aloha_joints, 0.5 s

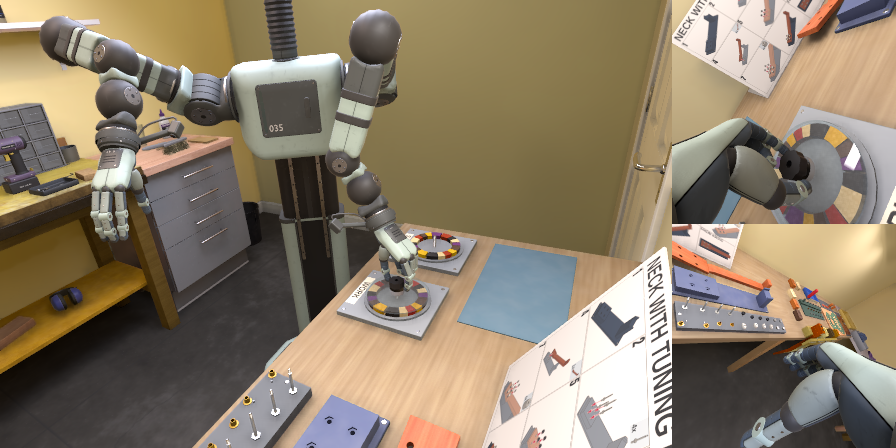R joints 140 45 49 115 57 5 -25, 518 -234 272, 0 0 -100, 100 0 0, 81, tips 13 -10 103, 18 89 104, 3 90 105, -11 90 102. L joints 117 -2 23 122 50 24 61, 435 205 52, 0 -1 -100, -77 -64 1, 23, tips 13 -15 104, 13 -64 105, 5 -37 62, -8 -34 55. Torso joints 824. Base. Camera 1124 117 526, -90 -3 -43, 1 100 -9
[2.039, -0.033, 0.393, 2.130, 0.881, 0.420, 1.065, 0.29, 0.013, -0.015, 0.104, 0.013, -0.064, 0.105, 0.005, -0.037, 0.062, -0.008, -0.034, 0.055, 2.441, 0.793, 0.846, 2.012, 0.993, 0.090, -0.434, 1.00, 0.013, -0.010, 0.103, 0.018, 0.089, 0.104, 0.003, 0.090, 0.105, -0.011, 0.090, 0.102, 0.824, 0.000, 0.000, 0.000]

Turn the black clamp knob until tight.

[1.923, -0.066, 0.529, 1.713, 1.141, -0.341, 1.665, 0.29, 0.013, -0.015, 0.104, 0.012, -0.064, 0.106, 0.005, -0.037, 0.063, -0.008, -0.034, 0.055, 2.441, 0.793, 0.847, 2.012, 0.993, 0.090, -0.434, 1.00, 0.013, -0.010, 0.103, 0.018, 0.089, 0.104, 0.003, 0.090, 0.105, -0.011, 0.090, 0.102, 0.824, 0.000, 0.000, 0.000]
